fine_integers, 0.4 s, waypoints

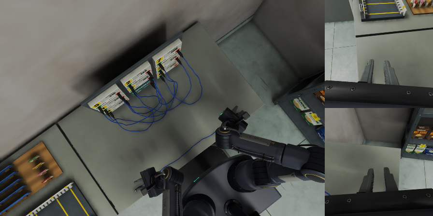R 345 -273 138, 16 -69 -71, -97 -23 0, 22. L 347 279 122, 18 68 -71, 97 -25 1, 22. Base. Camera 435 59 1260, 11 -6 -99, -60 -80 -2
34514,-27329,13802,19876,-15765,8233,2167,34677,27941,12154,-20088,-15622,-8303,2173,0,0,0

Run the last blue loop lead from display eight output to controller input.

32410,-28010,6149,17811,-17461,7372,2167,32659,30440,6066,-18014,-17289,-7421,2173,-13,0,-1
